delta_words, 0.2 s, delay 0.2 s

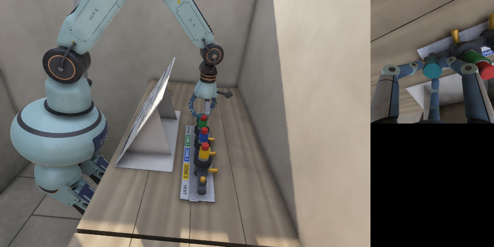R 106 436 769, 0 100 0, -81 0 -58, 42, tips 0 -29 145, 27 8 145, -22 21 146. Base. Camera 521, 4 53 85, 100 -8 0

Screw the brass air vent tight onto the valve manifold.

R left 4 up 25 away 29 ccw 7 open 4t500499501i502506501m495496501 B500500500
